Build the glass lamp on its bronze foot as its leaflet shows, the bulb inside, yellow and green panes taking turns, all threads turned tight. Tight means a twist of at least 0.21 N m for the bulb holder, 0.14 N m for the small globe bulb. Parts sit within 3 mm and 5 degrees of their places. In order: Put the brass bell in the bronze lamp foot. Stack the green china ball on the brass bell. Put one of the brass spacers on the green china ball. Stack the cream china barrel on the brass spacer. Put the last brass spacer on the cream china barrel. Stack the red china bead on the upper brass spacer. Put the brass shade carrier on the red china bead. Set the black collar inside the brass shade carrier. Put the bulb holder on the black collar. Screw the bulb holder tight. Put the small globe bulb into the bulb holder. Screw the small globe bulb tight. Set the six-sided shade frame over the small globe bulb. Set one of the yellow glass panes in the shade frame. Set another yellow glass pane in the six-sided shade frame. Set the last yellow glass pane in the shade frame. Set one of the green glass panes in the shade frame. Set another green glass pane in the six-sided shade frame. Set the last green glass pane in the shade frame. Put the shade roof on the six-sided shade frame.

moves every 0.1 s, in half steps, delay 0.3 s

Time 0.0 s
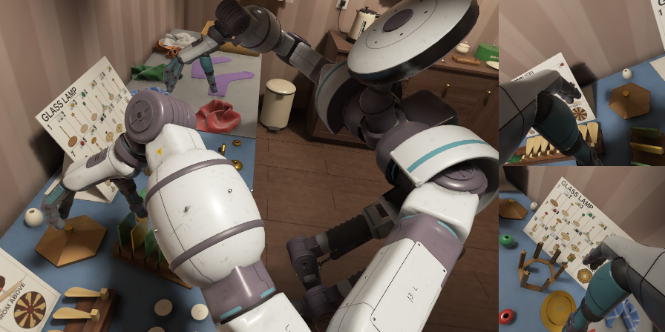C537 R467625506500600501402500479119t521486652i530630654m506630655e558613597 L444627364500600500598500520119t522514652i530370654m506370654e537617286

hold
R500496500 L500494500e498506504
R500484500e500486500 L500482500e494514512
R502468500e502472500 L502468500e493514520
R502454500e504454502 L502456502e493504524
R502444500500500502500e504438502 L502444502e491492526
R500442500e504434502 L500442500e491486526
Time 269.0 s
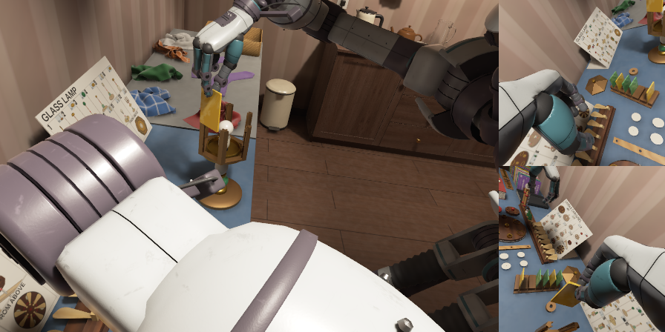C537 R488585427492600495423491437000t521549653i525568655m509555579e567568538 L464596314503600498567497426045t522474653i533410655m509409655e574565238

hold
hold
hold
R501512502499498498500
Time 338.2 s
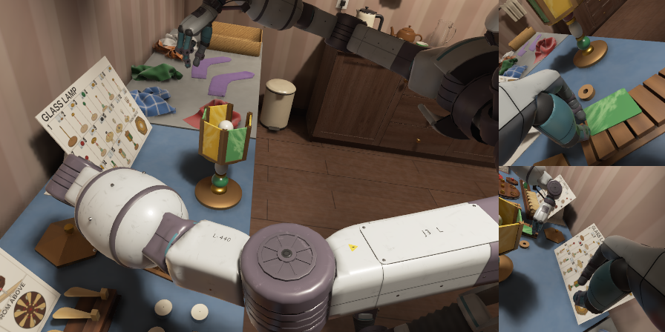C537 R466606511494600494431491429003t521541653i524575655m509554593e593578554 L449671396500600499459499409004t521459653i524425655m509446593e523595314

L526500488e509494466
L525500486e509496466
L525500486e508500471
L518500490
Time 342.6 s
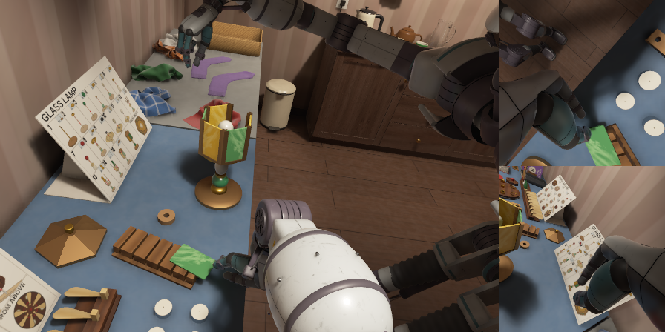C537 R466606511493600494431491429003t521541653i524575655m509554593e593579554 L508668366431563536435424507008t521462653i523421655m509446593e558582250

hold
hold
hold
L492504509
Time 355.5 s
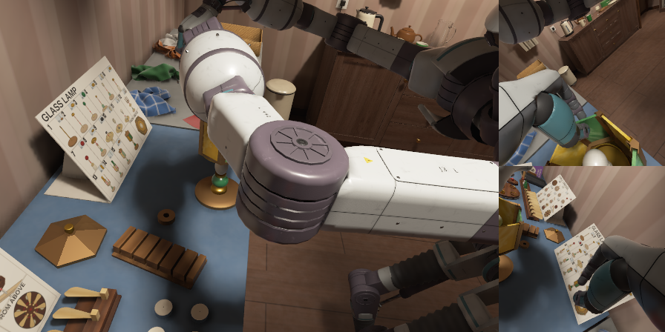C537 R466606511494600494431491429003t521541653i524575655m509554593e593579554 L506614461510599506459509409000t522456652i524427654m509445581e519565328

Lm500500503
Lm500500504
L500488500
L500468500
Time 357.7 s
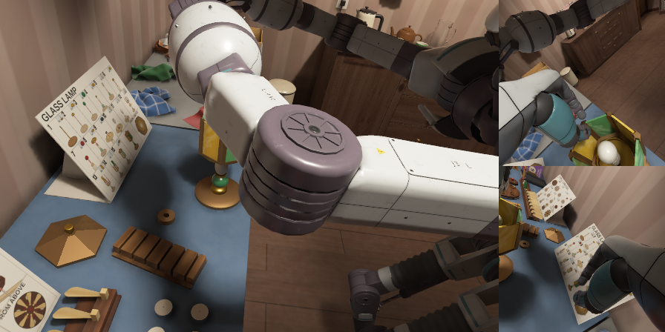C537 R466606511494600494431491429003t521541653i524575655m509554593e593578554 L500600456510599506459509409004t521459653i524424655m509445593e519559326

Lt500530503i503470503m498488538
Lt500545499i507458499m499454555
Lt501537497i508465496m501429543
Lt500525496i507478496m502440520
Lm502472502
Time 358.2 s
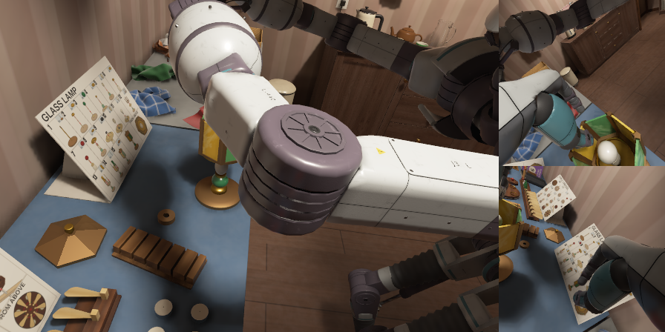C537 R466606511494600494431491429003t521541653i524575655m509554593e593578554 L500600456510599506459509409040t521480656i526400658m507440623e519559326

Li501497499m501490499
hold
L489502491500494500500t500497501i500503501m500504500
L470506476501484502500t500493501i500505500m500509500e504488472
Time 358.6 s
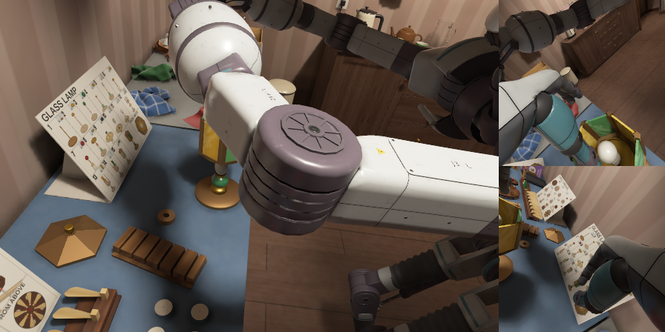C537 R466606511494600494431491429003t521541653i524575655m509554593e593578554 L500600456510599506459509409119t521513652i534371654m509373654e519559326

L447510455499472502500t500490501i500507500m500512500
L430512439498462501500t500489500i500508499m500511500
L419514430498456501500t500490500m500511500
L414516429498456501500t500490500i501505499m500511500e517484437
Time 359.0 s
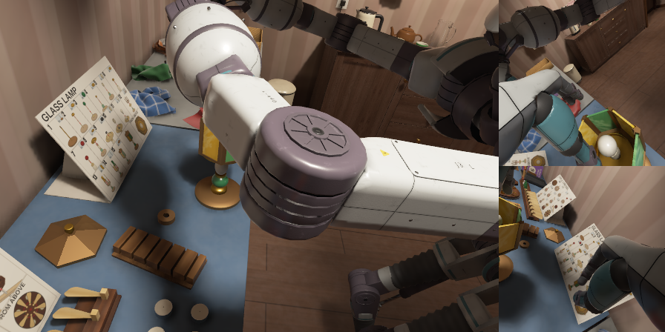C537 R466606512494600494431491429003t521541653i524575655m509554593e593579554 L496601453509599506465509407109t521508653i533378656m509378654e520558324

L414516429499456502500t500490500i500507500m500511500
L414516429499454502500t500489500i500510500m500510500
L414518429497454503500t500489500i500511500m500510500e515484454
L414514429497454503500t500490500i500511500m500511500e515476460
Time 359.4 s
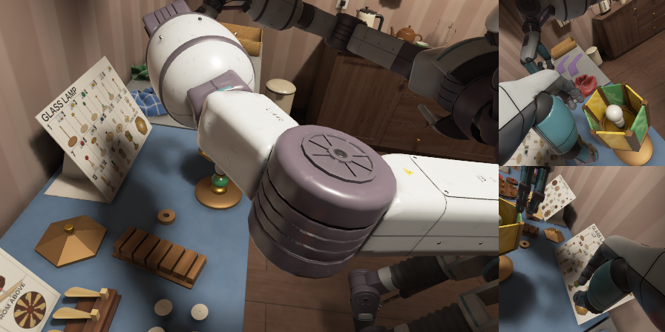C537 R466606511493600494431491429003t521541653i524575655m509554593e593578554 L480604439507600507494507400085t521494653i534386655m509392654e522556312

L415516431497456503500t500490500i500511500m500511500e515478466
L414516429499454502500t500491500i500511500m500505500e514476471
L415524431499454502500t500493500i500510500m500504500e511478480
L417532431497452503500t501496499i500503499m500504499
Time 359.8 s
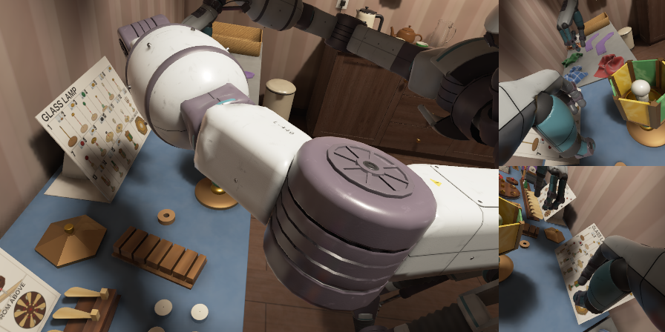C537 R466606511494600494431491429003t521541653i524575655m509554593e593579554 L462607425504600507526505404058t521481653i534400655m509406654e525553302

L420542436497452503500t500501500i500501500m500501500
L422548440497452503500t500499500i500502500
L427558443497452503500t500494499i500504500m500502500e499484511
L432568445496450501500t501483497i499508499m500508498
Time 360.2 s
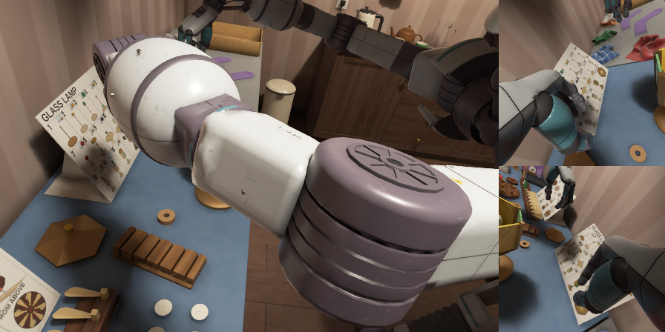C537 R466606511494600494431491429003t521541653i524575655m509554593e593579554 L445613412501600506556504417042t522473653i534410654m509412654e528549298

L435576448496452501500t500499500i500501500m500500501
L441582455496452501500t500506501i500498500m500497501
L443586456496454501500e485508540
L446590460496454501500
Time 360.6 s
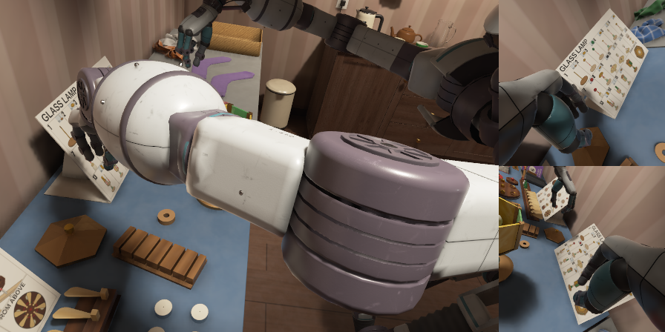C537 R466606511494600494431491429003t521541653i524575655m509554593e592579554 L430625400500600505580503441027t522464651i533415654m509417653e528547299

L448590459494454502500
L451592462494456502500e480552544
L454578466497462503500e481560535
L465562473497470503500e487552527
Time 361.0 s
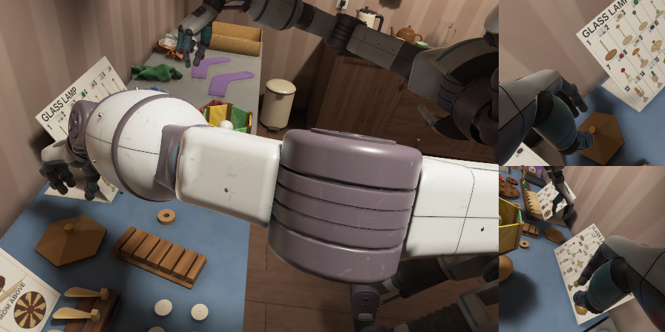C537 R466606511493600494431491429003t521541653i524575655m509554593e592579554 L419642391500600503595501469040t522472653i533412654m509412655e525550306

L478538483497480503500e490530524
hold
hold
hold
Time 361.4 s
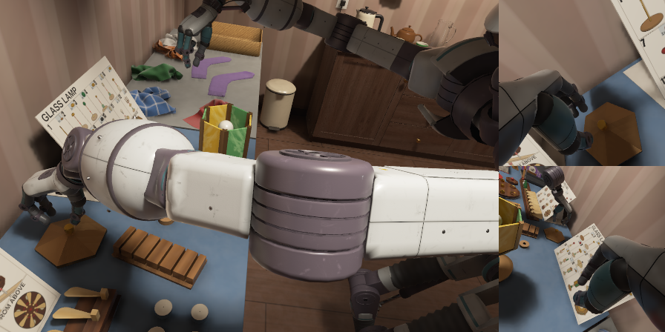C537 R466606511494600494431491429003t521541653i524575655m509554593e593579554 L410656384499600501600501493040t522472653i533412654m509412655e521560312

L501502502500500500500
L499504502
L503520516
L505536530
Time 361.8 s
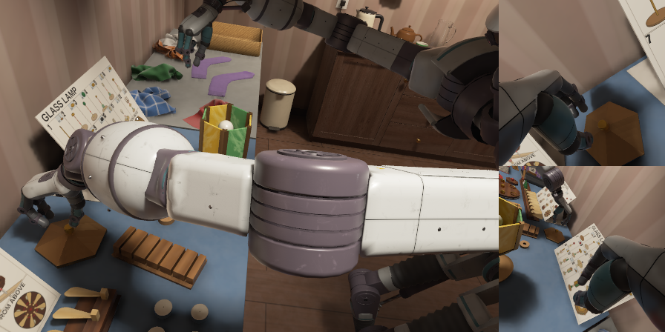C537 R466606511493600494431491429003t521541653i524575655m509554593e593578554 L410657384498600500600502495040t522472653i533412654m509412655e521562314

L506546534
L502544527
L502542514e496520520
L500536506
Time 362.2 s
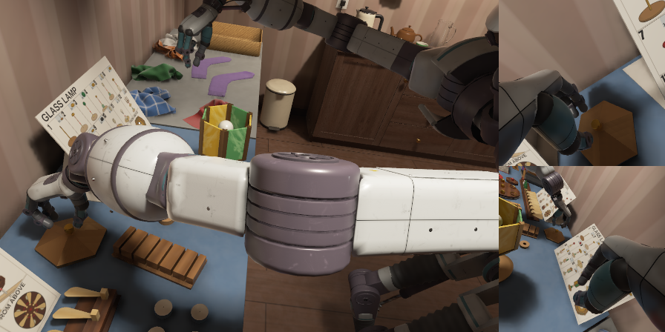C537 R466606511494600494431491429003t521541653i524575655m509554593e593578554 L411662387498600500600502495040t522472653i533412654m509412655e520564316

L500520500
hold
L500500500
hold
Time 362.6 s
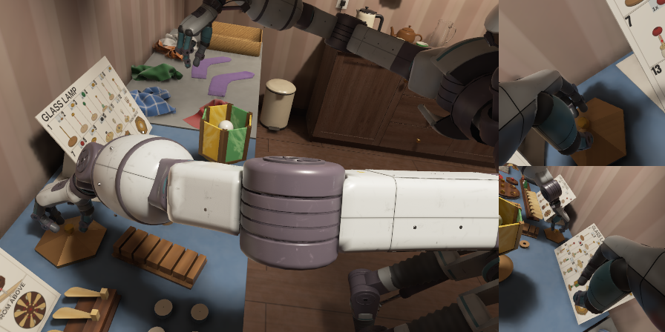C537 R466606511494600494431491429003t521541653i524575655m509554593e593579554 L411670390498600500600502495040t522472653i533412654m509412655e519569321

hold
hold
Lt500498500m500502500
Lt500495500i500503500m500505500
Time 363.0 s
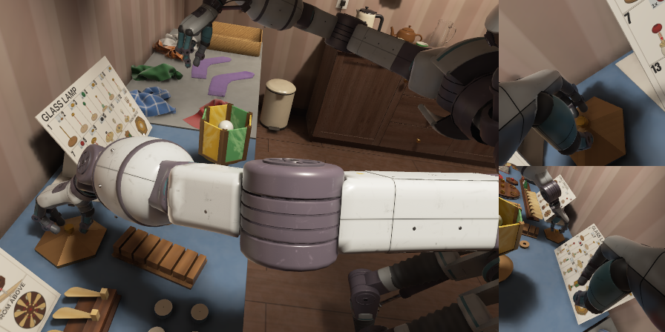C537 R466606511494600494431491429003t521541653i524575655m509554593e593579554 L411670390498600500600502495040t522472653i533412654m509412655e519570321

Lm500505500
Lt500496500i500503500m500505500
Lt500497500i500503500m500505500
Lt499497500i500503500m500505500
Lt499497501i500503501m500505500
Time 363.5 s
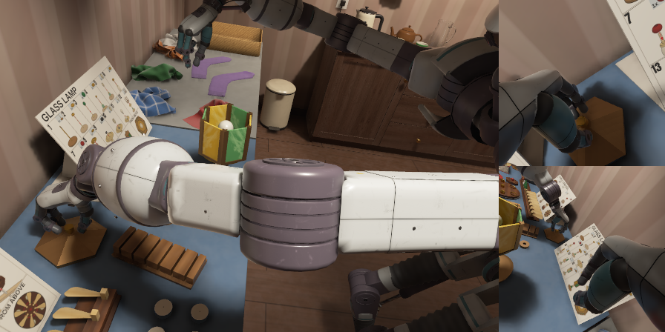C537 R466606511494600494431491429003t521541653i524575655m509554593e593579554 L411670390498600500600502495032t522468653i533415654m509417655e519570321

Lt500497500i500503500m500505500
Lt500496500i500504500m500502500
Lt500495500i500505500m500500499
Li500504500
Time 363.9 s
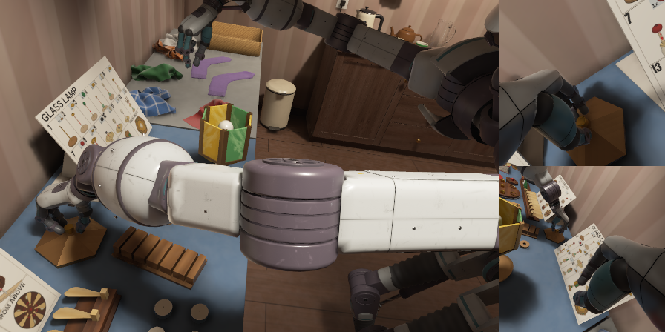C537 R466606511494600494431491429003t521541653i524575655m509554593e593579554 L411670390498600500600502495024t521465653i533418655m509423655e519570321

Lt500495500i500505500m500499500
Lt500500499i500505500
Li500505500
Lt500496499i500501499m500501499
